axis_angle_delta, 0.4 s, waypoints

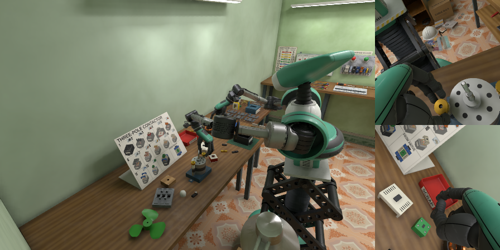R 493 -168 999, 0 -1 -100, 94 34 0, 0, tips 33 78 94, 29 110 121, 5 40 64, -10 37 58, -22 37 55. L 486 131 916, 4 18 -98, 100 -3 4, 23, tips 15 -28 125, 24 -65 125, 6 -65 125, -10 -40 66, -21 -39 60. Base. Camera 112 1028 1578, 42 -79 -44, -89 -45 -4

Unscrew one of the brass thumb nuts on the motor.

right position: 0.0 0.0 0.0; thumb: 0.0 0.0 0.0; index: 0.0 0.0 0.0; middle: 0.0 0.0 0.0; ring: 0.0 0.0 0.0; little: 0.0 0.0 0.0
left position: 0.0 0.0 0.0; gripper: 0.4; thumb: 0.0 -0.3 0.0; index: 0.0 0.4 0.0; middle: 0.0 0.4 0.0; ring: -0.1 0.0 0.0; little: 0.0 0.0 0.0
base: 0.0 0.0 0.0
